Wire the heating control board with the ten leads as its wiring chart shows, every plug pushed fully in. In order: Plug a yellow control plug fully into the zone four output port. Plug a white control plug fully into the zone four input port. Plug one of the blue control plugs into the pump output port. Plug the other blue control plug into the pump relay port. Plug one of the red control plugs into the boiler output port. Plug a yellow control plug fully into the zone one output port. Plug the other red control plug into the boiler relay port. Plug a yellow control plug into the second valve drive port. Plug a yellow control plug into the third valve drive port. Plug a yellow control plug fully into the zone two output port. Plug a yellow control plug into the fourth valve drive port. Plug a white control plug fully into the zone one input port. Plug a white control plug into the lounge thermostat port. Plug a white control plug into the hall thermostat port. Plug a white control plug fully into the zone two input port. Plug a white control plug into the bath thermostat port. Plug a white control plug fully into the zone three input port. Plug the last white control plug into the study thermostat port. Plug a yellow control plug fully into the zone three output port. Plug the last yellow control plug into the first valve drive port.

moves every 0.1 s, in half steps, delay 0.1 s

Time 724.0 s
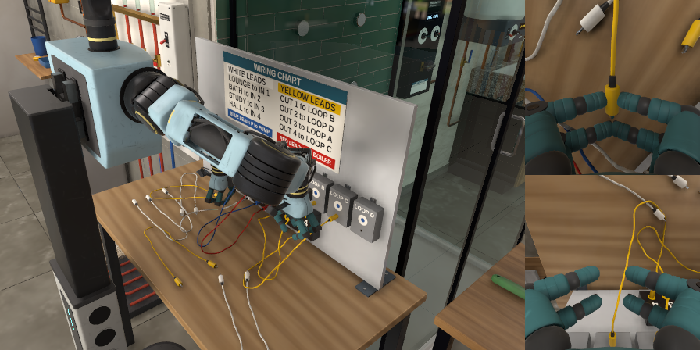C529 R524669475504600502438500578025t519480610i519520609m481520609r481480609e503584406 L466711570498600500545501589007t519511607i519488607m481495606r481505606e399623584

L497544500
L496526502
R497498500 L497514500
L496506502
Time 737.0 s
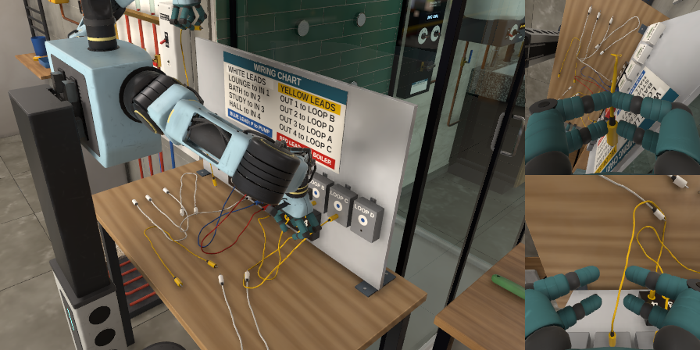C529 R524669475503600502438500578025t519480610i519520609m481520609r481480609e503584406 L445564593504600498545500589000t519504607i519495608m481489607r481511607e378547607

hold
hold
hold
hold
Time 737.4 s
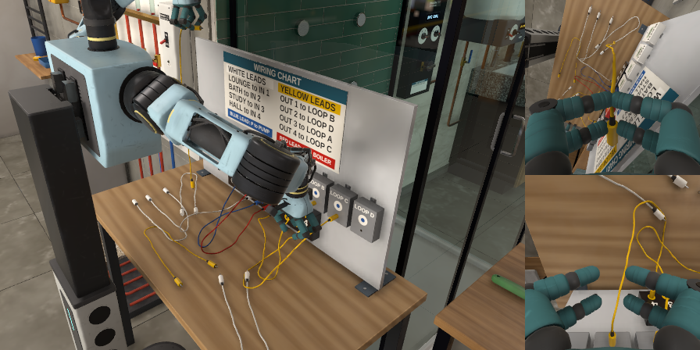C529 R524669475503600502438500578025t519480610i519520609m481520609r481480609e503584406 L445564593504600498545500589000t519504607i519495608m481489607r481511607e378547607

hold
hold
hold
hold
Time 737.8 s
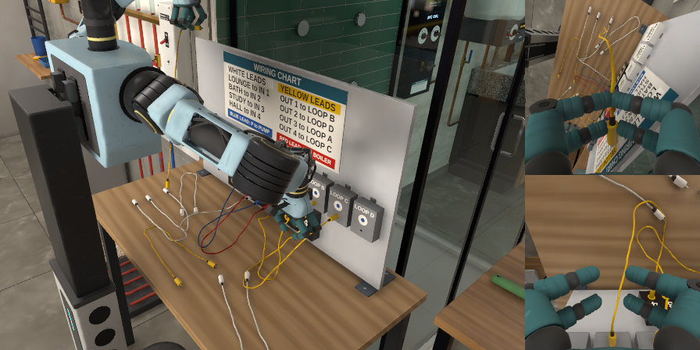C529 R524669475503600502438500578025t519480610i519520609m481520609r481480609e503584406 L445564593504600498545500589000t519504607i519495608m481489607r481511607e378547607

hold
hold
hold
hold
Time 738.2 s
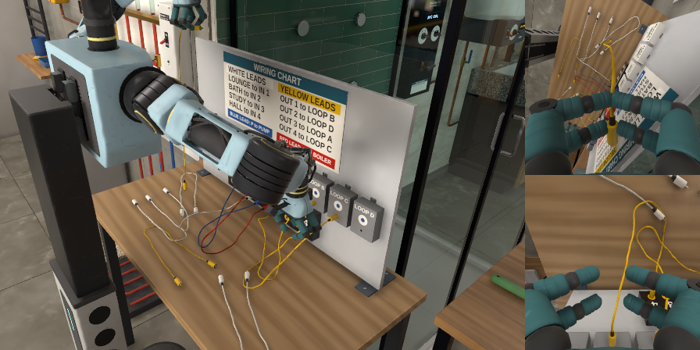C529 R524669475503600502438500578025t519480610i519520609m481520609r481480609e503584406 L445564593504600498545500589000t519504607i519495608m481489607r481511607e378547607

hold
hold
hold
hold
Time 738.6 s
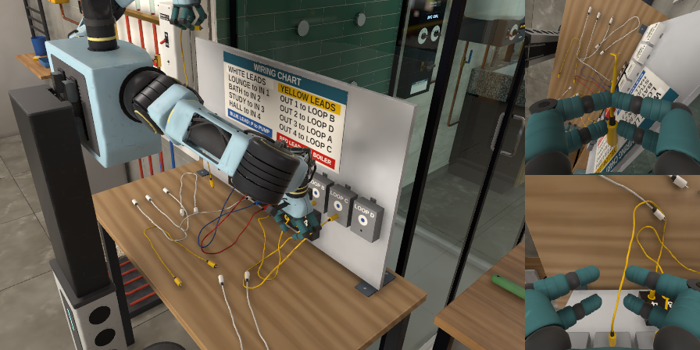C529 R524669475503600502438500578025t519480610i519520609m481520609r481480609e503584406 L445564593504600498545500589000t519504607i519495608m481489607r481511607e378547607

hold
L493498497500496500500
L488498496500490500500e488492496
L479498491500480500500e477488494
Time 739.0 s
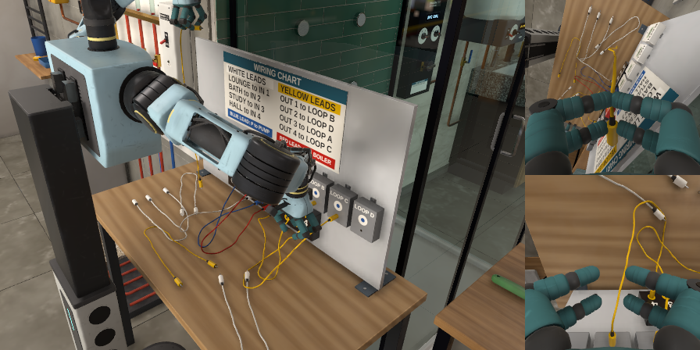C529 R524669475503600502438500578025t519480610i519520609m481520609r481480609e503584406 L445564593504600498545500589000t519504607i519495608m481489607r481511607e378547607

L469500488500472500500e465482490
L460500483500462500500e456484491
L454500481498454499500e455492492
L451498478498448499500e458498495
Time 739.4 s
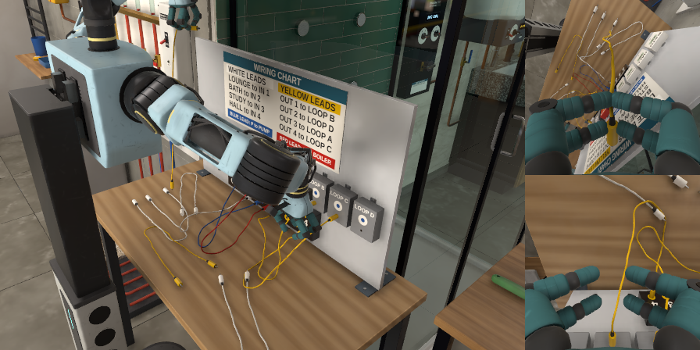C529 R524669475503600502438500578025t519480610i519520609m481520609r481480609e503584406 L442564592504600499532499595000t519504607i519495608m481489607r481511607e373545606

L449498480500446500500e460504496
L448500479499446502500
L448500479499446502500
L449500477499446502500
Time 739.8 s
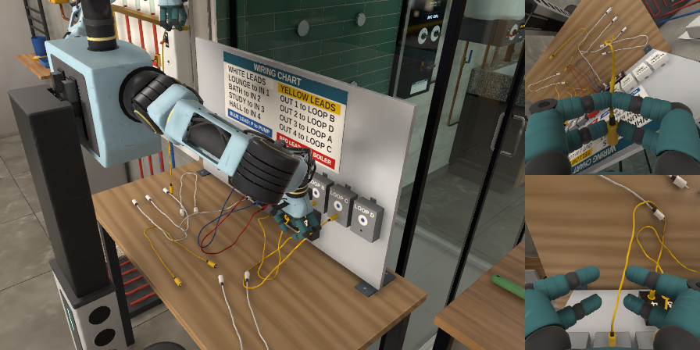C529 R524669475503600502438500578025t519480610i519520609m481520609r481480609e503584406 L434564589505600501504499600000t519504607i519495608m481489607r481511607e366545605

L451498478499446502500
L452500480500450500500
L458500482498458499500
L467500487500468500500
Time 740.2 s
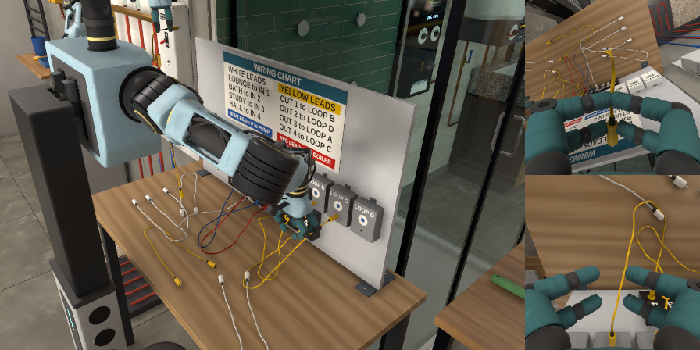C529 R524669475503600502438500578025t519480610i519520609m481520609r481480609e503584406 L426564585505600502474500597000t519504607i519495608m481489607r481511607e360547604

L478498490499478502500
L487498494
hold
hold
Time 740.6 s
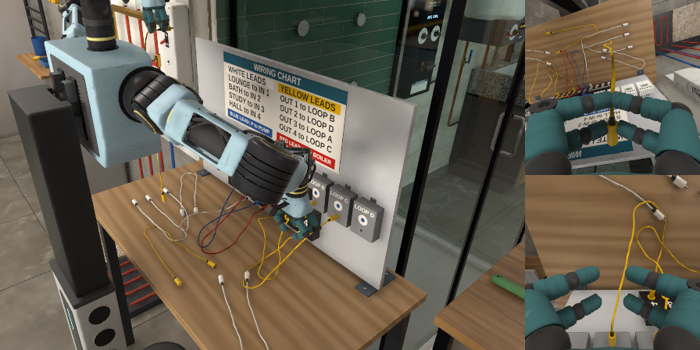C529 R524669475503600502438500578025t519480610i519520609m481520609r481480609e503584406 L422564584504600502460500592000t519504607i519495608m481489607r481511607e357548604

hold
hold
B500499500
B500493500
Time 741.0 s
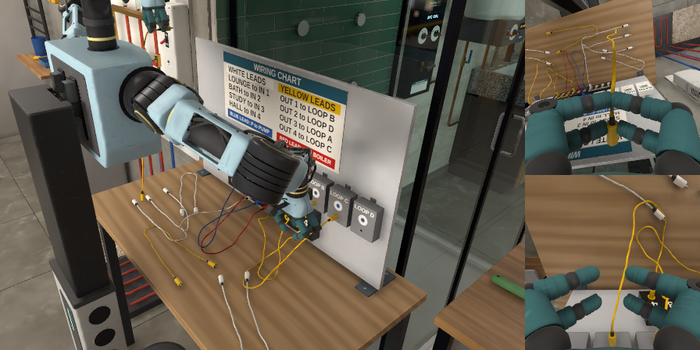C529 R524669475503600502438500578025t519480610i519520609m481520609r481480609e503584406 L422564584504600502460500591000t519504607i519495608m481489607r481511607e357548604

B499482500
B498468500
B498456500
B498448500
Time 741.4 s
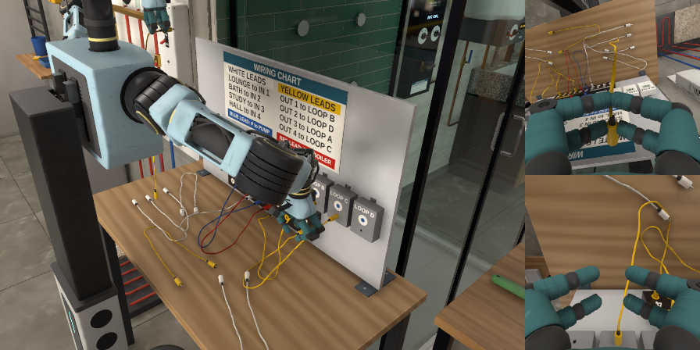C529 R527668471504600502438501578025t519480610i519520609m481520609r481480609e506584400 L425565580504600501460501591000t519504607i519495608m481489607r481511607e361547599

B498444500
B497443500
B497446500
B498452500
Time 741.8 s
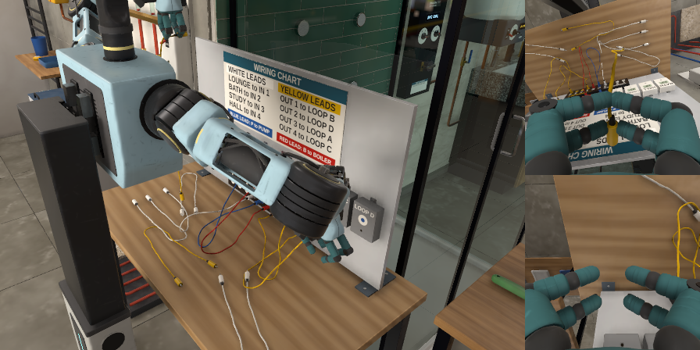C529 R542669451503600503438500578025t519480610i519520609m481520609r481480609e520584383 L440564559504600502460500592000t519504607i519495608m481489607r481511607e375548581

B498462500
B499475500
B499488500
hold
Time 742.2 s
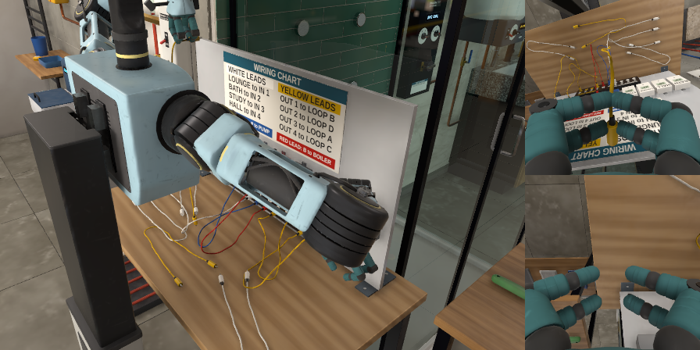C529 R551669438503600503438500578025t519480610i519520609m481520609r481480609e529584369 L450564546504600502460499592000t519504607i519495608m481489607r481511607e384548567

hold
hold
hold
hold
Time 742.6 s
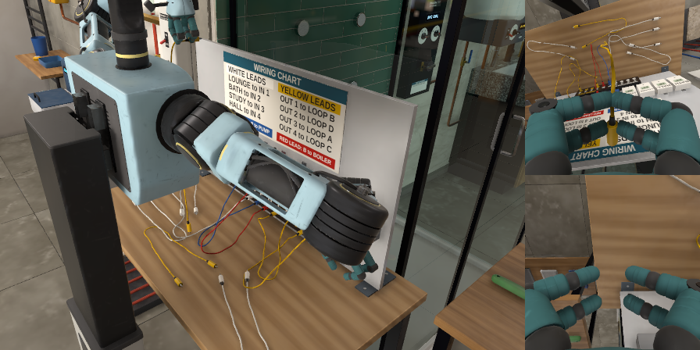C529 R551669439504600502438501578025t519480610i519520609m481520609r481480609e530584369 L448564547504600502460500591000t519504607i519495608m481489607r481511607e384548567

hold
hold
hold
hold
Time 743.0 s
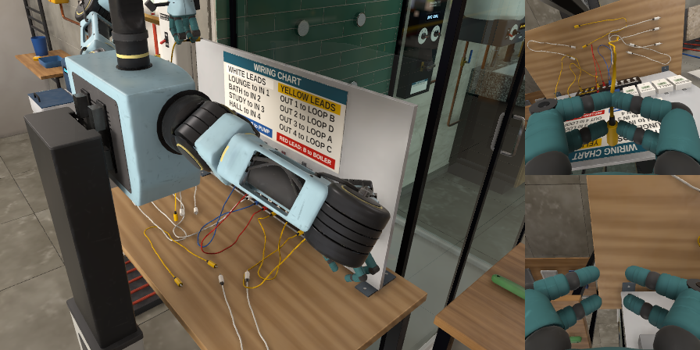C529 R551669437503600503438500578025t519480610i519520609m481520609r481480609e530584369 L450564546504600502460500592000t519504607i519495608m481489607r481511607e384548567

hold
hold
hold
hold
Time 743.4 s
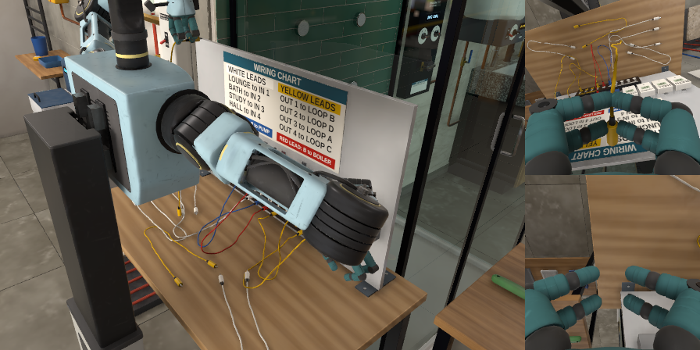C529 R551669438504600502438500578025t519480610i519520609m481520609r481480609e530584369 L449564546504600502460500592000t519504607i519495608m481489607r481511607e384548567

hold
hold
hold
hold
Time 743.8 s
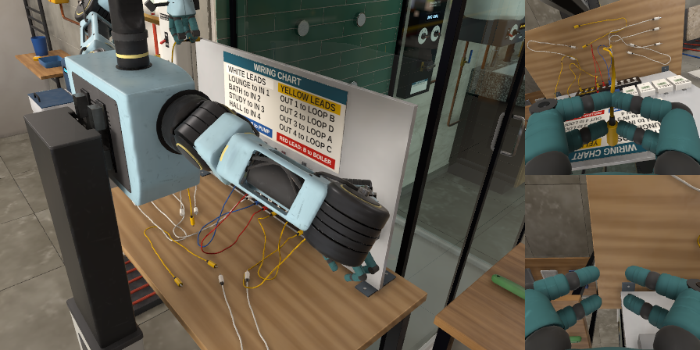C529 R551669438503600502438500578025t519480610i519520609m481520609r481480609e530584369 L449564546504600502460500592000t519504607i519495608m481489607r481511607e384548567

hold
hold
hold
hold
